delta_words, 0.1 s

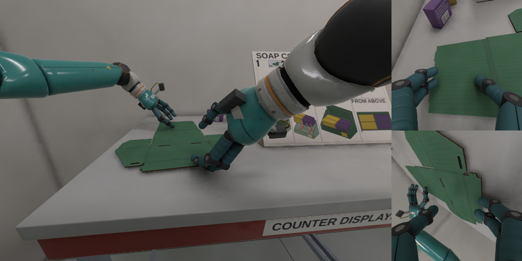R 15 109 256, -55 61 57, -8 64 -77, 67, tips 0 -42 146, 12 46 147, -12 39 147. L -103 132 533, 64 73 25, 13 22 -97, 65, tips 0 42 145, 12 -40 147, -12 -40 147. Base. Head 7 19. Camera 160, 0 32 95, 100 0 0

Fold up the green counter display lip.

R left 5 up 1 away 4 ccw 10 close 2t500500500i500493501m500502500 L down 16 tipaway 1 tipleft 1 open 7t500506501i500500500m500500500 B500500500
